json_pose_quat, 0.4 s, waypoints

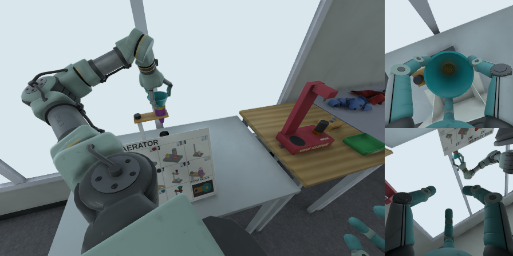R 371 -25 304, 0 100 0, -61 0 79, 60, tips 0 -38 146, 33 19 146, -33 19 147. L 272 653 279, 22 25 -94, 97 -16 18, 77, tips 0 48 146, 39 -23 146, -40 -23 147. Base. Head 56 40. Camera 70 73 607, 42 63 -65, 83 -55 0
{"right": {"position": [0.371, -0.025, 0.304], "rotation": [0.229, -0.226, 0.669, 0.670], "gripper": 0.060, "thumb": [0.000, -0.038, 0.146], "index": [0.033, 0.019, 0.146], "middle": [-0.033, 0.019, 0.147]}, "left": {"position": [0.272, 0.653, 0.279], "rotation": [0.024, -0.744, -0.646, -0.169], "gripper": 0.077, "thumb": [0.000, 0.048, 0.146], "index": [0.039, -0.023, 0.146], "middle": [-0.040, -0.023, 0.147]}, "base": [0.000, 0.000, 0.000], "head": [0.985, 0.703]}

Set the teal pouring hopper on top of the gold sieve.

{"right": {"gripper": 0.059}, "left": {"position": [0.272, 0.653, 0.277], "gripper": 0.062, "thumb": [0.000, 0.045, 0.146], "index": [0.036, -0.021, 0.147], "middle": [-0.037, -0.020, 0.147]}}
